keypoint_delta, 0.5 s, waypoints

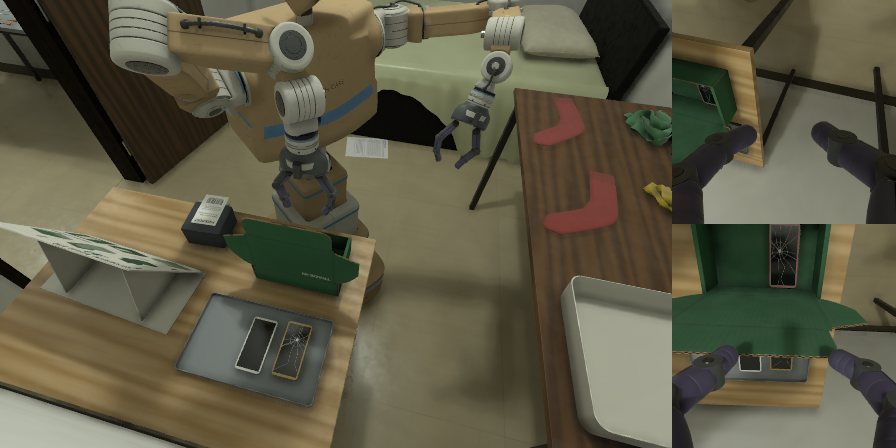R -65 559 479, -2 99 -10, 97 0 -24, 67, tips 0 -42 146, 0 41 147. L 296 631 698, -33 86 -39, 94 29 -16, 40, tips 0 29 146, 0 -28 147. Base. Camera 895, 0 79 61, 100 0 0

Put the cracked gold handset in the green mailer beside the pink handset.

R472532396497500506506500503t500500500i500500500 L500500499504502499496500501t500500500i500500500 B500500500
